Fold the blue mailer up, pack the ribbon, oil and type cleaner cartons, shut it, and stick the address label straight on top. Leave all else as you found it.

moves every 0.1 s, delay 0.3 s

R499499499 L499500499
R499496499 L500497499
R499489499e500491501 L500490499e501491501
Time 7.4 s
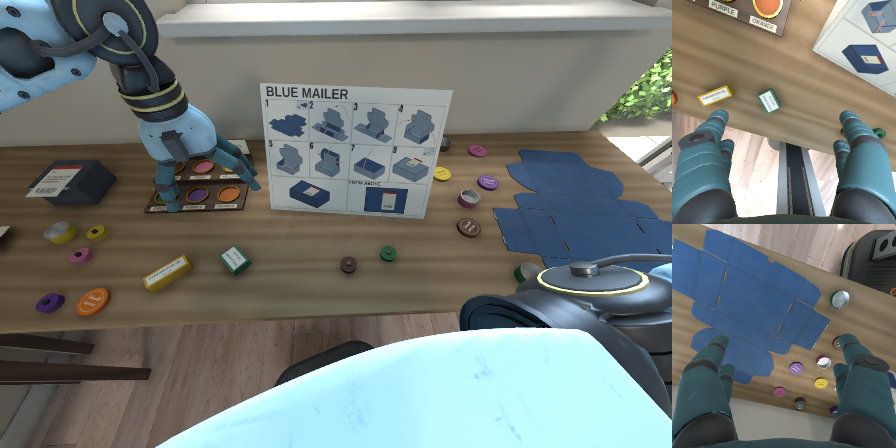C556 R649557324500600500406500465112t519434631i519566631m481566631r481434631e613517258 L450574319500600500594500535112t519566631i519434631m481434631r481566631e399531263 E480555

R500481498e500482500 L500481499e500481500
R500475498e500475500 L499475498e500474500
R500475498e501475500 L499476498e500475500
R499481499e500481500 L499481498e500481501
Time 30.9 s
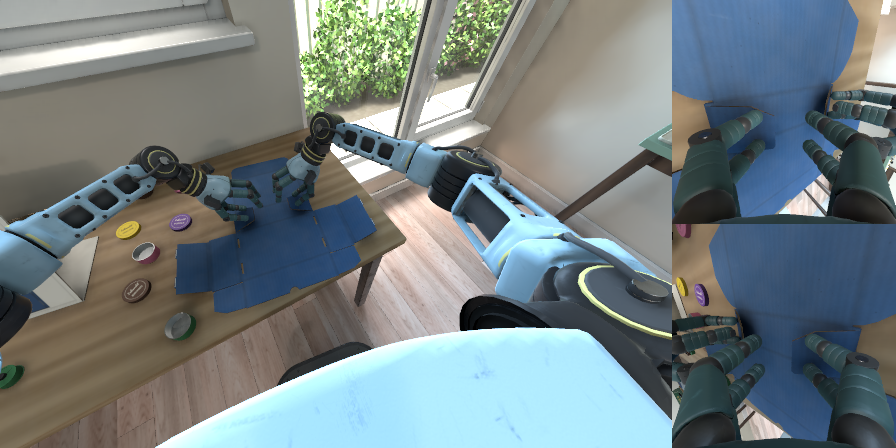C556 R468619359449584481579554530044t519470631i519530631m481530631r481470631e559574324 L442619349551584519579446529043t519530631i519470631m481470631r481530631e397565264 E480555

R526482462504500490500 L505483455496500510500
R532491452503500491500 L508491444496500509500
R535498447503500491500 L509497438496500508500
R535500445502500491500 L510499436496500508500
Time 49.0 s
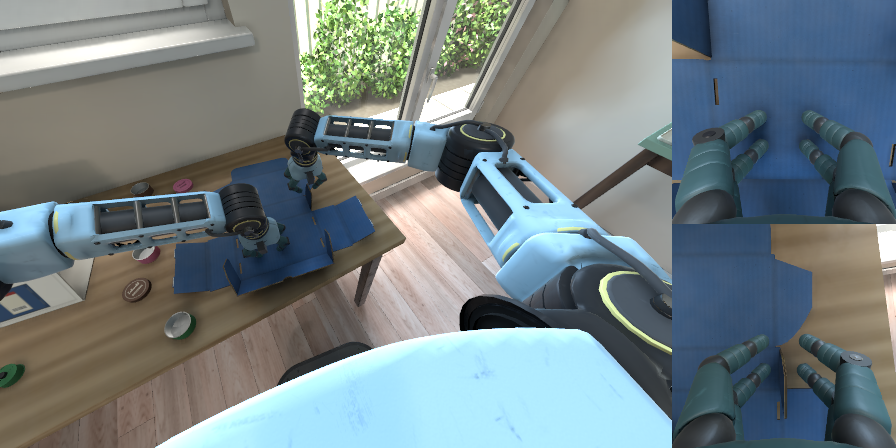C556 R480622371488594533594500535031t519477631i519524631m481522631r481478632e558564327 L457632324491597524594500534036t519526631i519474631m481474631r481526631e402554271 E480555

Rm500487494r500510498
Rm500487493r500509498
Rm500487493r500509498
Rm500487493r500511497
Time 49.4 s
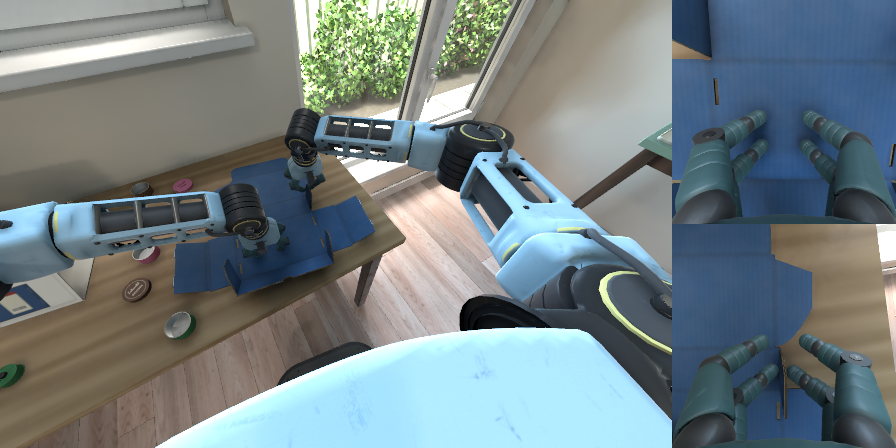C556 R480622371488594533594500535031t519477631i519524631m481507626r481488631e558564327 L457632324491597524594500534036t519526631i519474631m481474631r481526631e402554271 E480555

Rm500488492r500512496 Lm500495501
Rm500488492r500514494
hold
hold
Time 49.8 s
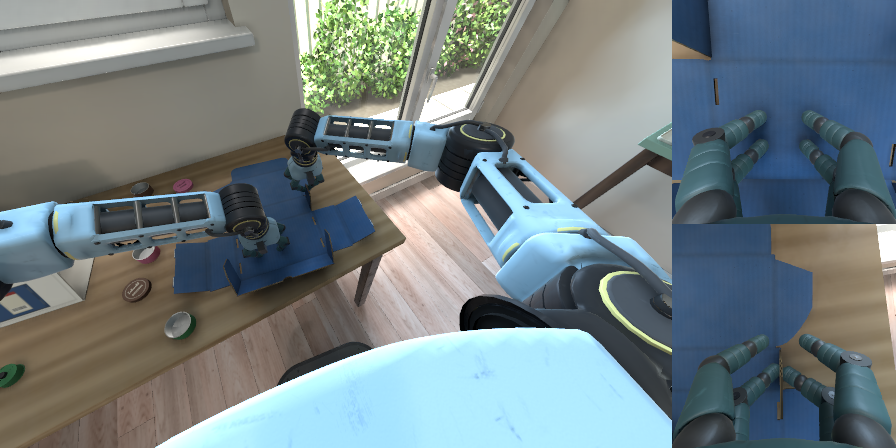C556 R480622371488594532594500535031t519477631i519524631m481504625r481489631e558564327 L457632324491597524594500534036t519526631i519474631m481474631r481526631e402554271 E480555

hold
Lm500495502r500508502
R501500500
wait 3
R501499498
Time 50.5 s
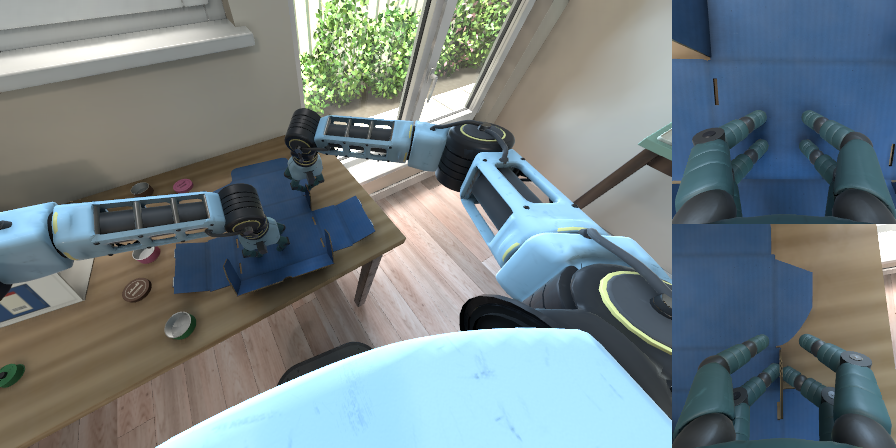C556 R480622371488594532594500535031t519477631i519524631m481504625r481489631e558564327 L457632324492597524594500534036t519526631i519474631m481474631r481526631e402554271 E480555

R503496494
R505493488502500500500e511493500
R507490483504500501500
R508489477506500502500
R508490473507500503500
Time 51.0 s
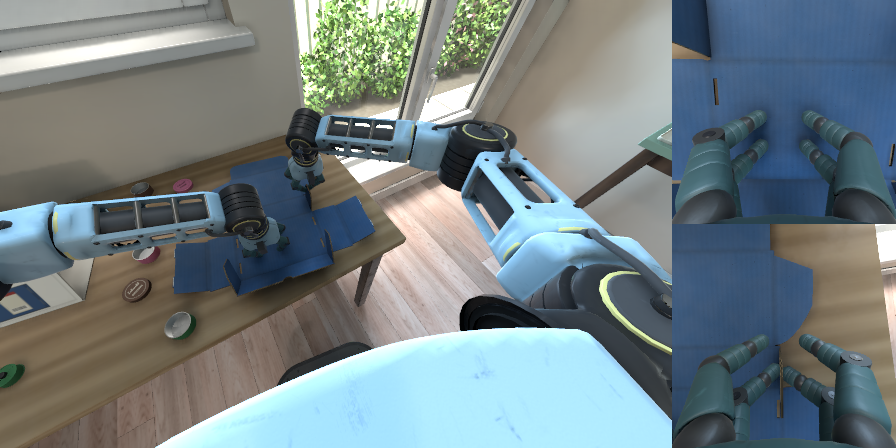C556 R481621370488594533594500535031t519477631i519524631m481504625r481489631e560564327 L458632324492597524594500534036t519526631i519474631m481474631r481526631e402554271 E480555

R508493471507500503500 Lm500494502
R508496470507500503500
R509501470507500502500 Lr500505501
R509506470508500502500 Lr500504501
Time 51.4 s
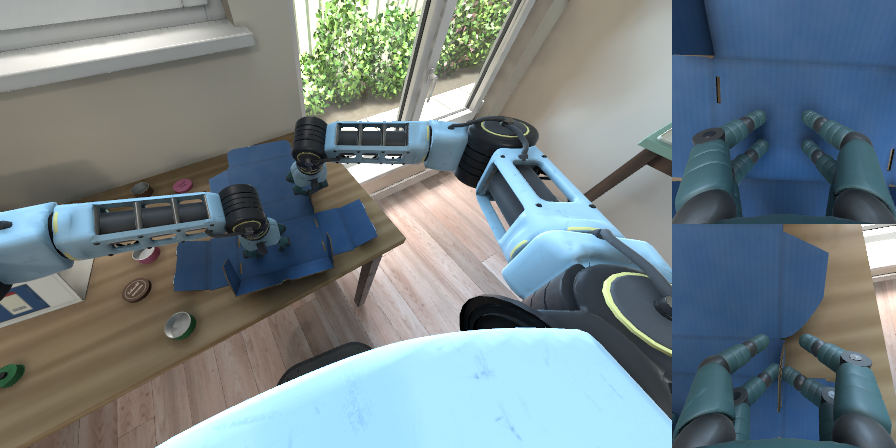C556 R483618362485590541594500535031t519477631i519524631m481503625r481490631e566562326 L458632324492597523594500534036t519526631i519474631m481475631r481529631e402554271 E480555

R508511472507500502500 Lr500502501
R508515476507500502500 Lm500493502r500501501
R506517481505500502500 Lr500500501
R506518486 Lr500499501
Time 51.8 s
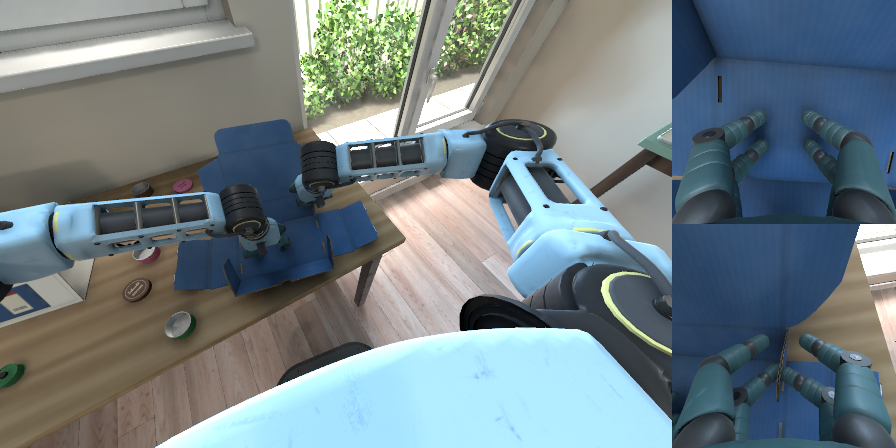C556 R486618353481585550594500534031t519477631i519524631m481502624r481489631e572563326 L458632324492597524594499535036t519526631i519474631m481475631r481531632e402555272 E480555

R503516492501500500500 Lm500492502r500498501
R502515497 L498507501r500497501
R500513501 L498495501r500496501
R500513503 L497481501r500496500
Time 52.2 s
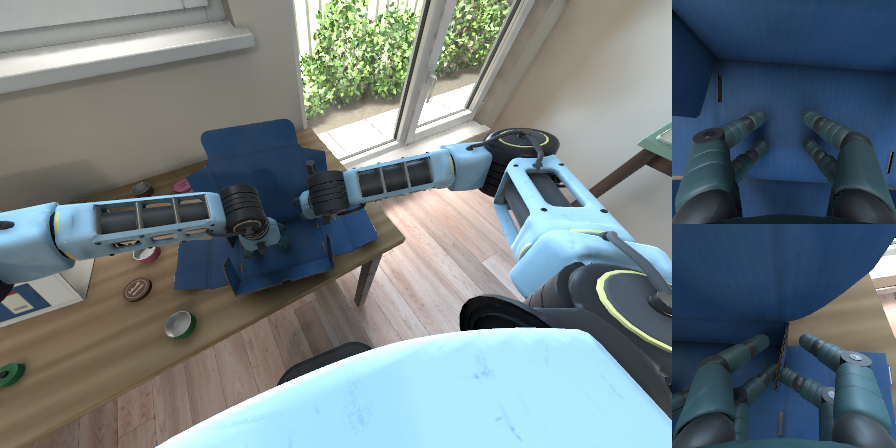C556 R488622347479582554594501535031t519477631i519523631m481501622r481488632e574566325 L458632325492597524594499535036t519526631i519474631m481475631r481530632e402555272 E480555

R500511504 L498467501r500495500
R500507501 L499458499m500502499r500498499
L496456494m500505498
L489458489m500506498
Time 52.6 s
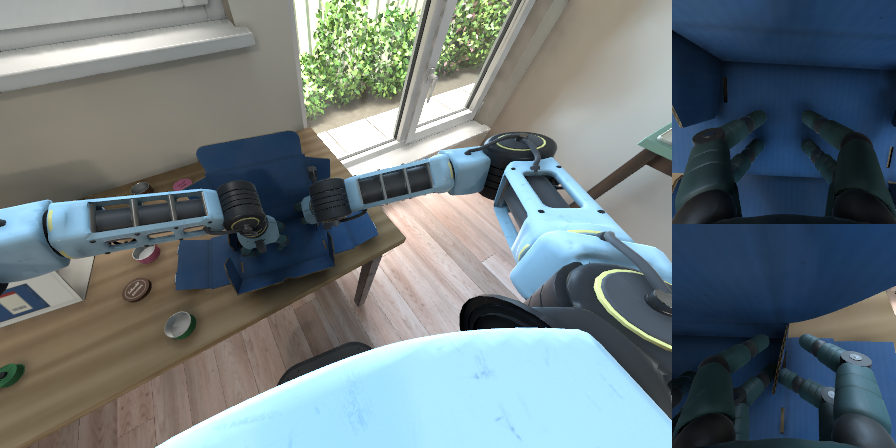C556 R488625346479582554594501535031t519477631i519523631m481500621r481487632e575567323 L457627324491597524594500535036t519526631i519474631m481468633r481527632e401552270 E480555

L477467479
L466478469
L460490462m500501500
L460499462
